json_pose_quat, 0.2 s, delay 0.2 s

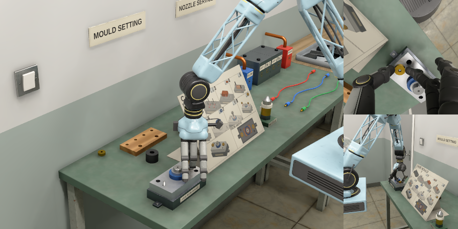R 477 371 91, 1 0 -100, -79 61 -1, 26, tips 0 -27 176, 30 95 176, 0 22 177, -30 102 174. Base. Camera -574 1440 1023, 66 -61 -45, -67 -74 2
{"arm": {"position": [0.477, 0.371, 0.091], "rotation": [0.002, -0.443, 0.897, -0.002], "gripper": 0.026, "thumb": [0.000, -0.027, 0.176], "index": [0.030, 0.095, 0.176], "middle": [0.000, 0.022, 0.177], "ring": [-0.030, 0.102, 0.174]}, "base": [0.000, 0.000, 0.000]}

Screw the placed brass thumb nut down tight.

{"arm": {"position": [0.478, 0.369, 0.094], "rotation": [0.002, -0.689, 0.725, -0.002], "gripper": 0.032, "thumb": [0.000, -0.029, 0.176], "index": [0.030, 0.100, 0.173], "middle": [0.000, 0.026, 0.177], "ring": [-0.030, 0.105, 0.173]}}
